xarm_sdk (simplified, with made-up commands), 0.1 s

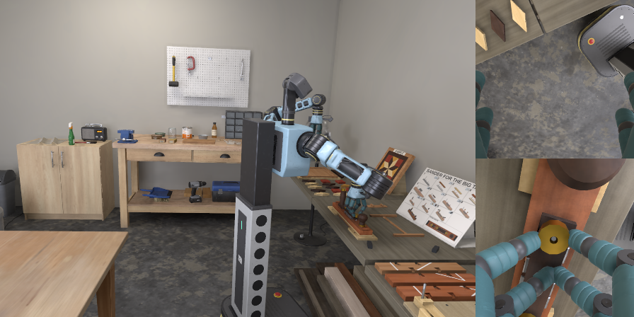R 368 -170 73, 0 0 -100, -100 1 0, 18, tips 18 -18 130, 19 17 131, -19 4 130, -19 -6 130. L 388 247 386, 0 0 -100, -65 -76 0, 112, tips 18 66 131, 19 -66 131, -19 -66 131, -19 66 131. Base. Camera -748 -1399 660, 36 91 -21, 93 -36 4
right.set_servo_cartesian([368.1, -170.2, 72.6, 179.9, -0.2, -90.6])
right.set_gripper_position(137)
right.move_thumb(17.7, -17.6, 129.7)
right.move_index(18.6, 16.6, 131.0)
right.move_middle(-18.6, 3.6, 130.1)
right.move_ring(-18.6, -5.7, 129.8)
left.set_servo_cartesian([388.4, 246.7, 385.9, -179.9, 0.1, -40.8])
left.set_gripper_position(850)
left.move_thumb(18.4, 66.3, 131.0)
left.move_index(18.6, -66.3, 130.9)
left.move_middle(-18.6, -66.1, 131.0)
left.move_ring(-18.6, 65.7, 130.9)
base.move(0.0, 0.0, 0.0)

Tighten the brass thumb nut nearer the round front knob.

right.set_servo_cartesian([371.6, -170.0, 73.1, 180.0, 0.0, -100.4])
right.set_gripper_position(22)
right.move_thumb(18.5, 8.8, 116.1)
right.move_index(17.6, -24.4, 103.0)
right.move_middle(-18.6, -32.5, 99.7)
right.move_ring(-18.6, 30.0, 101.0)
left.set_servo_cartesian([388.3, 246.7, 386.0, -179.9, 0.1, -40.8])
left.set_gripper_position(847)
left.move_index(18.6, -66.2, 131.0)
left.move_middle(-18.6, -65.6, 131.0)
left.move_ring(-18.6, 66.0, 130.5)
base.move(-0.2, 0.0, 0.0)
